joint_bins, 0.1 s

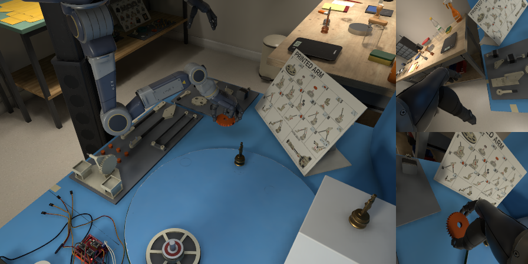R joints 42 15 -73 99 0 -69 25, 470 -71 83, 1 0 -100, 98 19 1, 67, tips 15 7 125, 24 89 126, 6 90 125, -10 43 56, -22 42 50. L joints -4 91 100 127 -53 -102 -122, 317 393 252, 0 0 -100, -100 0 0, 96, tips 15 12 123, 21 -106 124, 4 -106 125, -13 -107 122, -28 -104 102. Torso joints 624. Base. Camera 500 -1022 816, -11 75 -65, 99 14 -1

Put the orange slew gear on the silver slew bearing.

149 113 129 136 122 126 114 141 128 128 128 128 128 128 128 128 128 128 128 128 128 128 128 128 128 128 128 128 128 128 255 128 128 128 128 128 128 128 128 128 128 128 128 128 128 128 128 128 128 128
